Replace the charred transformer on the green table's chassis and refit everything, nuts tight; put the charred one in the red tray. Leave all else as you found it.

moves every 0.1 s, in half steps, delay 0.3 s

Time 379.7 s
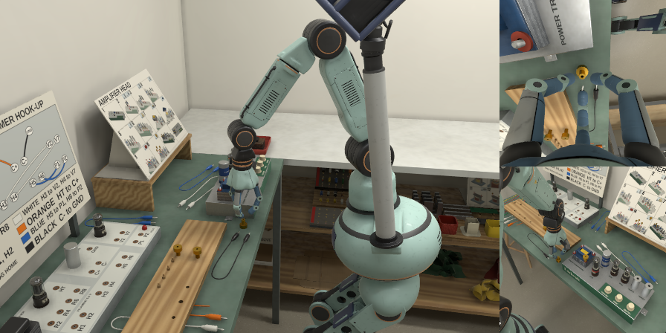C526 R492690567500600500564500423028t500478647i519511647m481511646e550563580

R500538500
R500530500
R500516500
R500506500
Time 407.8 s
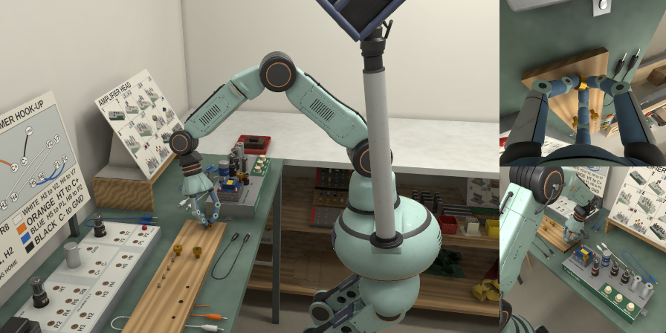C526 R464695561525591468558460429012t500485646i511508646m489508645e518586583

R500478500t500506497i498495498m501497499
R500474500t500507497
R501476498500498500500t500508496
R502478495504498506500i498495498
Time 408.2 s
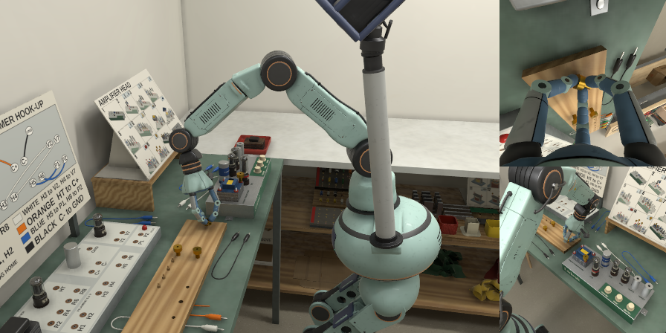C526 R464693561525591468558460429013t500483647i511506645m489506645e519585583

R504482491507496514500
R508490488512496523500
R511498485516494529500
R513502480519492535500
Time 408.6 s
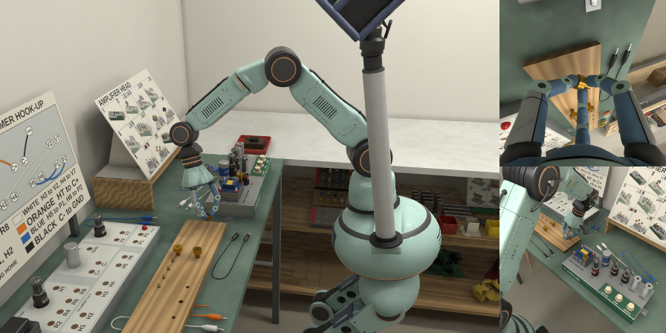C526 R464687560521593471561464429013t500484646i512507645m488507645e524580582

R512502477524492539500t500510495i496494497m502495498
R512502477526492540500i495493497m503494498
R514502478526492540500m504494497
R514504478525492537500
